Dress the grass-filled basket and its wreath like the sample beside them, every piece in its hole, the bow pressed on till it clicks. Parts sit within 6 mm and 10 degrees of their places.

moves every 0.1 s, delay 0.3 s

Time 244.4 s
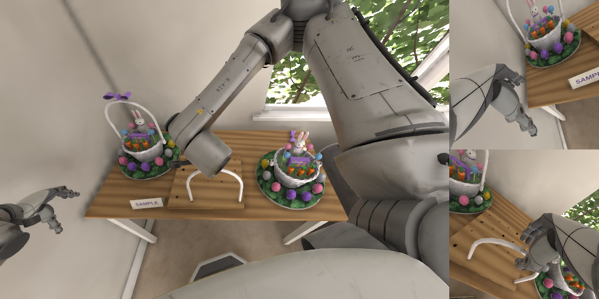C549 R488609328500600500501500600044t514521634i525581636m507580635r489581631e539507347 L363630297500600500530500405104t509510633i525388635m506387635r489387631e366598186 E483549

hold
Rt500501500i500498500m500498500r500498500
Rt501505500i500495500m500495500r500495500
Ri500495500m500495500r500495500
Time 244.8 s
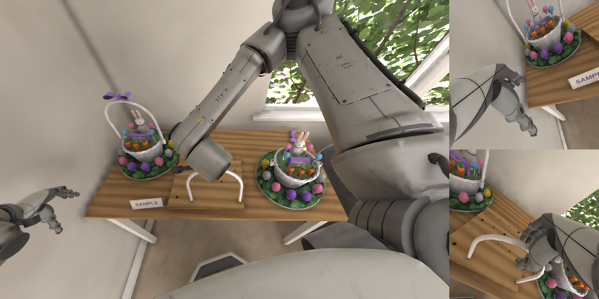C549 R488613328500600500501500600044t514521634i525581636m507580635r489581631e537511348 L364630297500600500530500405104t509510633i525388635m506387635r489387631e366598186 E483549

Ri500495500m500495500r500495500
Rt501503500i500495500m500495500r500495500
Rt500503500i500495500m500495500r500495500
Rt501503500i500495500m500495500r500495500
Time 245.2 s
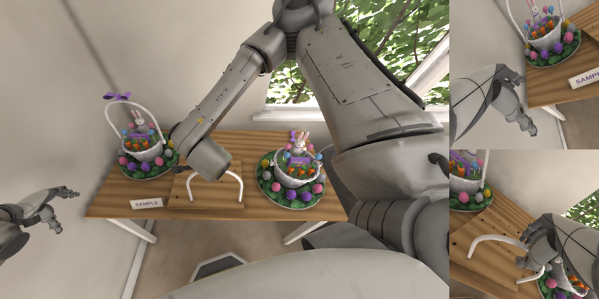C549 R488613328500600500501500600035t514525634i525576636m507575635r489576631e537511348 L364630297500600500530500405104t509510633i525388635m506387635r489387631e366598186 E483549

Rt501503500i500494500m500495500r500495500
Rt501504500i500494500m500495500r500495500
Ri500494500m500494500r500495500
Rt501504501i500494500m500494500r500495500
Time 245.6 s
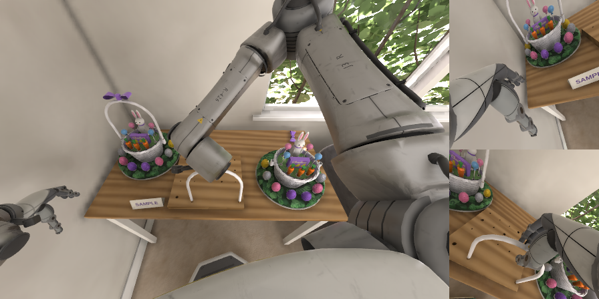C549 R488613328500600500501500600025t515528634i525570636m507569636r489570631e537511348 L364630297500600500530500405104t509510633i525388635m506387635r489387631e366598186 E483549

Rt501504501i500494500m500494500r500495500
Rt501504500i500494500m500494500r500495500
Rt501506500i500494500m500494500r500495500
Rt501506500r500495500
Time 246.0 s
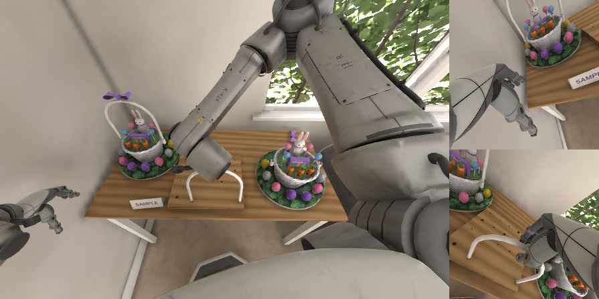C549 R488613328500600500501500600014t516532634i525562636m507562636r489564631e537511348 L364630297500600500530500405104t509510633i525388635m506387635r489387631e366598186 E483549

Rt501505500i500497499r500496500
Rt501506500r500497500
Rt501506500
Rt500502499m500499499r500498500
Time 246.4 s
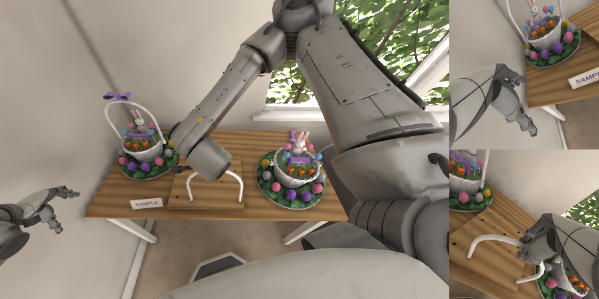C549 R488613328500600500501500600001t517539635i525556636m507556636r489557632e537511348 L364630297500600500530500405104t509510633i525388635m506387635r489387631e366598186 E483549

Rt500505498i499497499m500498499r500495499
Rt500505498i499496499r500498499
Ri499496499m500498500r500498499
Rt500505499
